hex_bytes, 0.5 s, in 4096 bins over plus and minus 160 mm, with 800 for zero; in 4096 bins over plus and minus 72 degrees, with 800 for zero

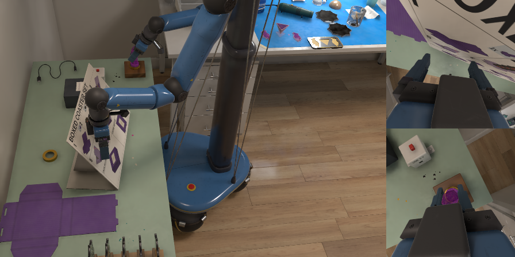R -211 1199 1618, -51 86 8, 16 0 99, 34. L -249 1122 980, 0 100 0, -27 0 96, 94. Base. Camera 1288, 5 72 69, 100 -6 0

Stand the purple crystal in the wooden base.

7C980685E800800800BED800800800800800800000800800800
